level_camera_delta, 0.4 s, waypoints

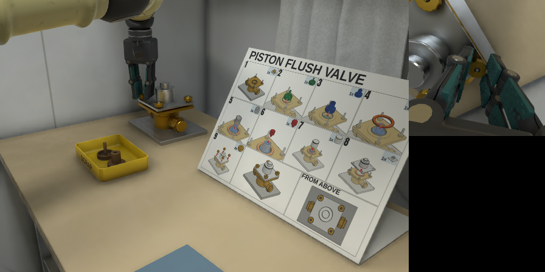R -174 327 1128, -1 100 0, -97 -1 25, 22. Camera 437, 0 38 92, 100 0 0

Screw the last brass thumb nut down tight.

R499500500499592500491
